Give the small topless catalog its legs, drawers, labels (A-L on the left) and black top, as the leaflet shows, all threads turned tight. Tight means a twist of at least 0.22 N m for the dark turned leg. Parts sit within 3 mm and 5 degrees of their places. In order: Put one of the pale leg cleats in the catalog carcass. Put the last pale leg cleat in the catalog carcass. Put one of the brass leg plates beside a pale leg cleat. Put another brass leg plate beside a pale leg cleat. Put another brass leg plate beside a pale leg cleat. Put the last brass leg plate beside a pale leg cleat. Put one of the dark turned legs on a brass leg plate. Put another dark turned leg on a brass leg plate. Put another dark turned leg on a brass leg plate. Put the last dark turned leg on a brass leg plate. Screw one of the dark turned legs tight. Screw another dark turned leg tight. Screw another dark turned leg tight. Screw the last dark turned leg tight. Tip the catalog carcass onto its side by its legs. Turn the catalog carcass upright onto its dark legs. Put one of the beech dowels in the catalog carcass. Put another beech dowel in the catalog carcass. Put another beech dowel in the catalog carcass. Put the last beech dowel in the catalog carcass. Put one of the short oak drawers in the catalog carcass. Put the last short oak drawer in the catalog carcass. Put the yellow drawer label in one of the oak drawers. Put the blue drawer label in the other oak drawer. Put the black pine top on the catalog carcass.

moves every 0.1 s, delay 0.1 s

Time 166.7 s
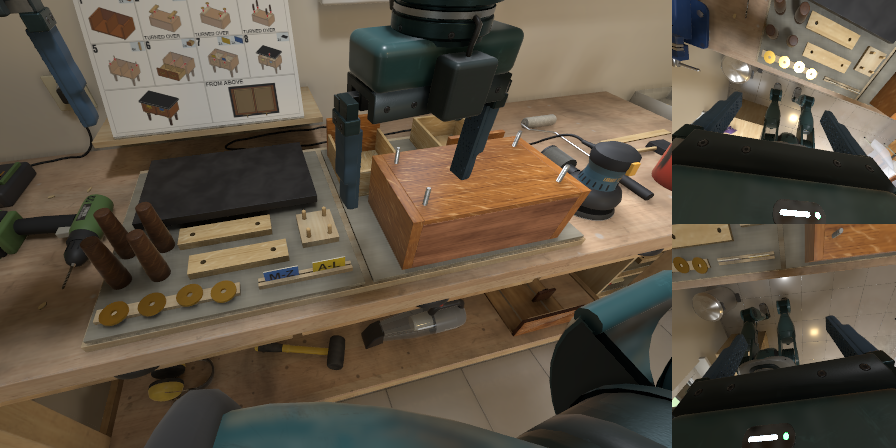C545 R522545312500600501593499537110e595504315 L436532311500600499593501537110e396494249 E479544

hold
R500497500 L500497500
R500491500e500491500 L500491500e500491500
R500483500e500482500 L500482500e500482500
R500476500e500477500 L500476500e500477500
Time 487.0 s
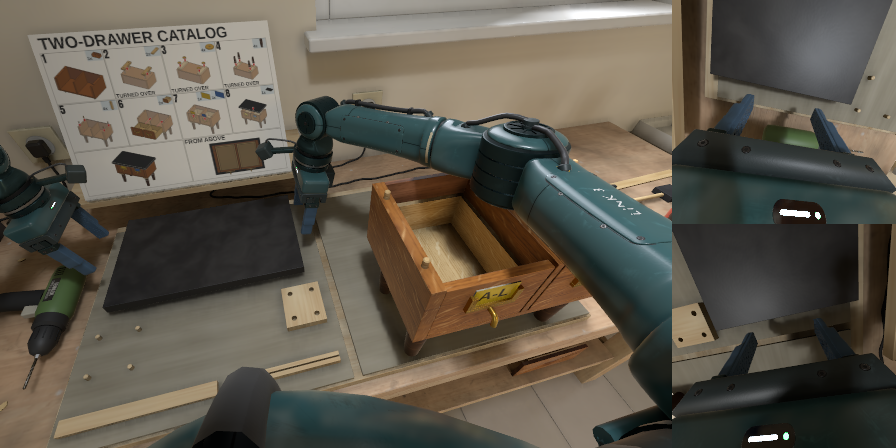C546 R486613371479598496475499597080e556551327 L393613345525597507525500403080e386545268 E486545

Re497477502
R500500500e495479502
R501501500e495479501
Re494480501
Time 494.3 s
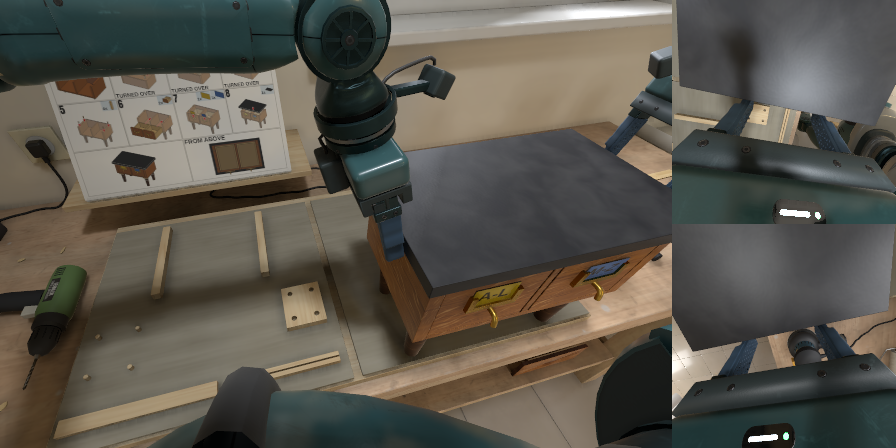C546 R606567341480598497476498597080e633537273 L519567316525597505525499403080e432511292 E486545

R496505498 L505504500
R496504499 L505503501
R495502499 L504501501
L504499501
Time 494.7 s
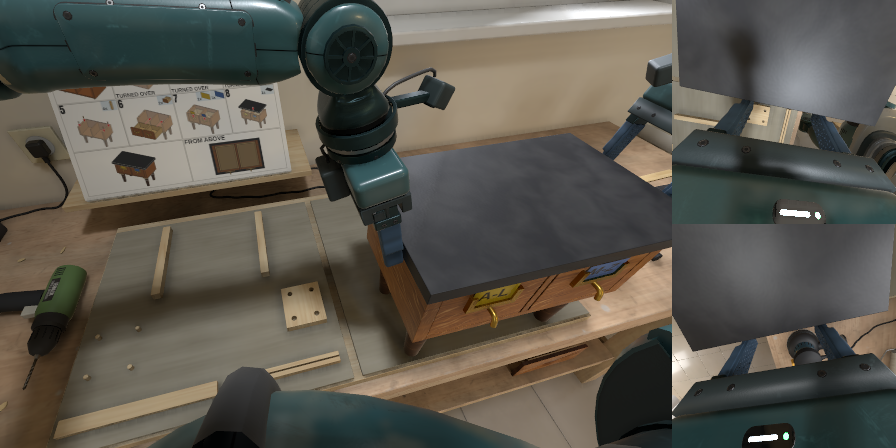C546 R606569341480598498476497597080e633539272 L519569316524597506525500403080e433512293 E486545

hold
hold
R495501499 L504500501
R495503499 L504502501502500498500
R495504498 L504502500
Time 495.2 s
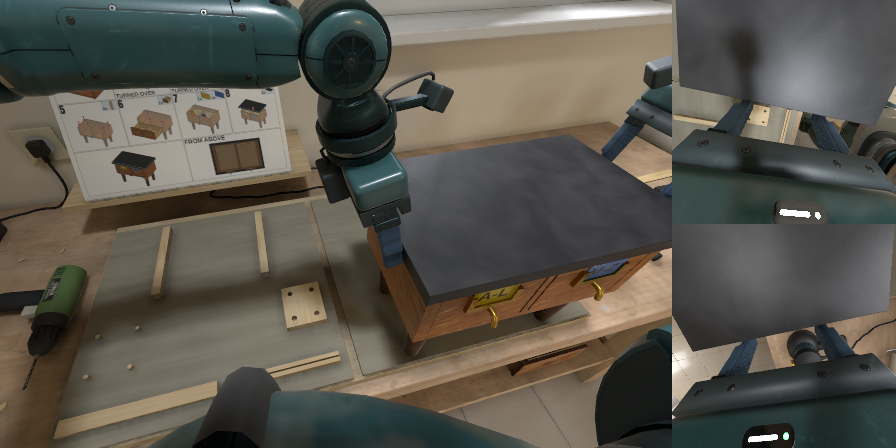C546 R606569341480598498476497597080e633539272 L519570316524597506525500403080e433512293 E486545

R496504498 L505501500
hold
R495500499500500502500
L504498501
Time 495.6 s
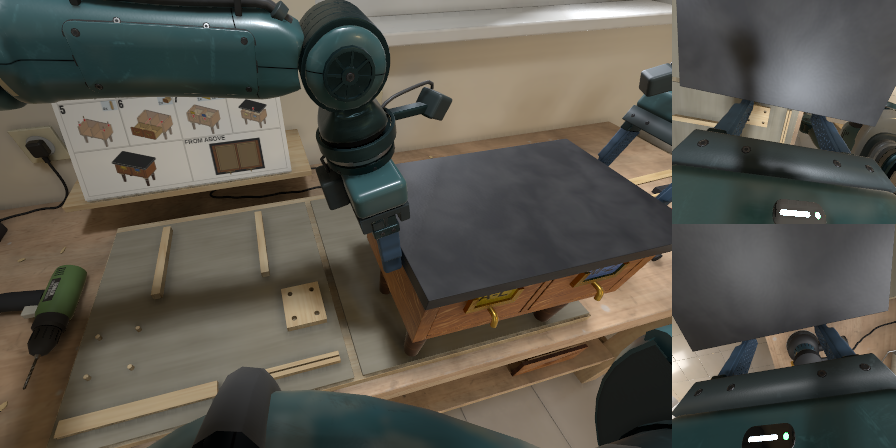C546 R606571341480598499476497597080e634539272 L519571316525597507525501403080e433513293 E486545

hold
hold
R504499501 L496497499
R511496503 L488494497
R514487503 L485486497
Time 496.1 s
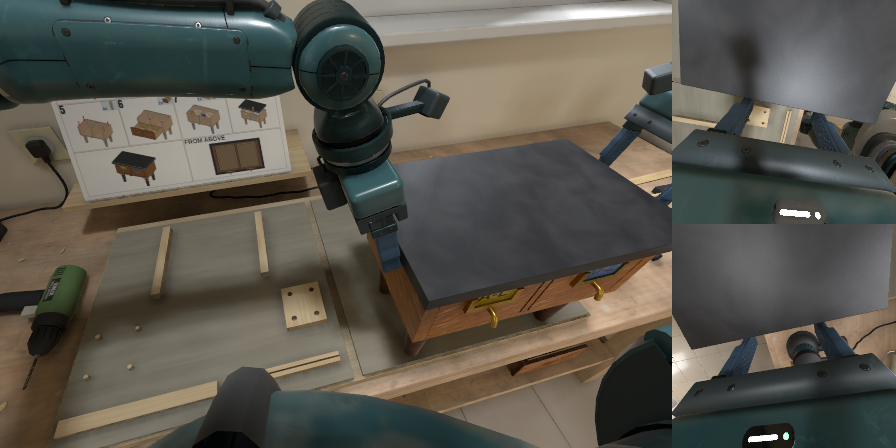C546 R608571341479598499476496597080e634539272 L517571316526596507525501403080e431513293 E486545

R511477502 L489477497e490487492
R508468502 L492468498e494483491
R506465502 L494465498
R503473501 L496473499
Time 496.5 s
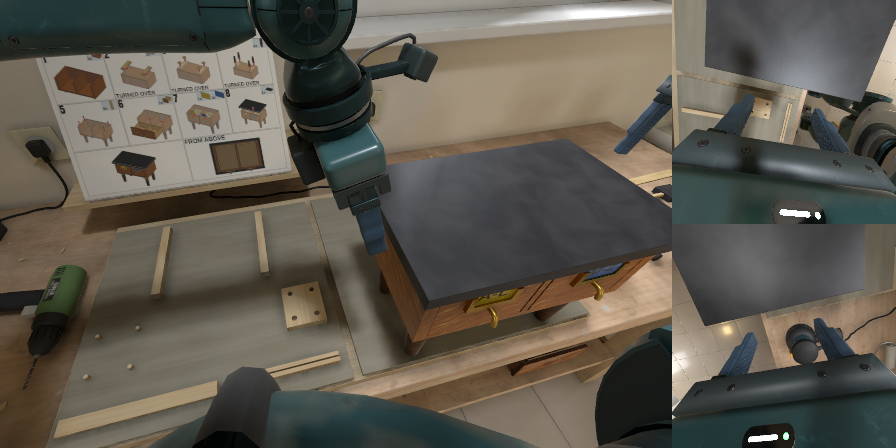C546 R612560342478598499476496597080e633536274 L513560315526596508525501403080e426508290 E486545

R501484500 L498484500
R501493501 L499493500
R501497501 L500497500
L500499500
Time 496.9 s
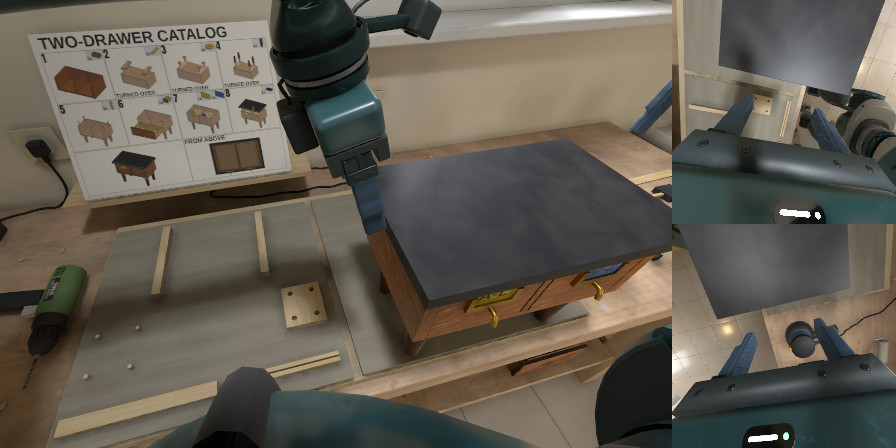C546 R613554343478598499476496597080e632533276 L512554315526596508525501403080e426505288 E486545

L500499500
hold
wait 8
R500499500
hold
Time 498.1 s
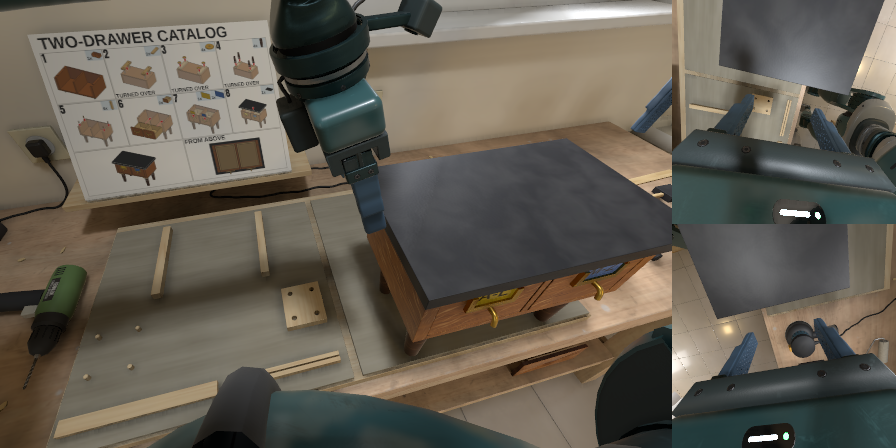C546 R613554343478598498476496597080e632533277 L512553315526596508525501403080e426505288 E486545

hold
hold
hold
hold
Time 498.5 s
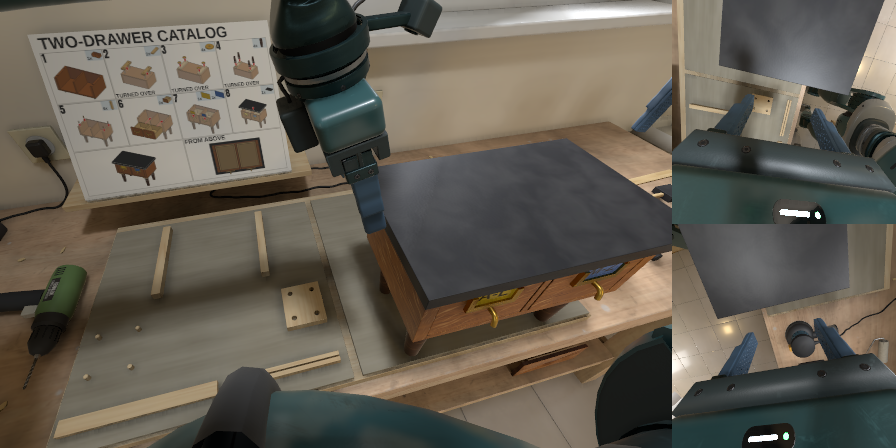C546 R613554343478598498476496597080e632533277 L512553315526596508525501403080e426505288 E486545

done
